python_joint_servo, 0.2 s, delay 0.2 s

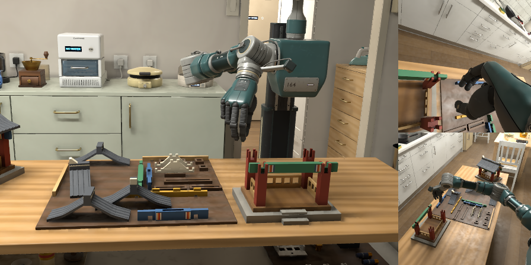R joints 84 48 -69 76 51 -84 55, 689 -326 200, 0 0 -100, 86 -51 0, 28, tips 15 25 124, 24 68 125, 7 69 125, -10 40 66, -21 39 60. Torso joints 639. Base. Camera 1750 -553 480, -96 11 -25, 10 99 3
arm.servo_j([1.459, 0.831, -1.204, 1.329, 0.889, -1.458, 0.956])
arm.gripper.move(0.028)
arm.move_thumb(0.015, 0.025, 0.124)
arm.move_index(0.024, 0.068, 0.125)
arm.move_middle(0.007, 0.069, 0.125)
arm.move_ring(-0.010, 0.040, 0.066)
arm.move_little(-0.021, 0.039, 0.060)
torso.move(0.639)
base.move(0.000, 0.000, 0.000)

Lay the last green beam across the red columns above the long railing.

arm.servo_j([1.455, 0.925, -1.203, 1.382, 0.875, -1.519, 1.024])
arm.move_middle(0.006, 0.068, 0.125)
arm.move_little(-0.021, 0.039, 0.059)
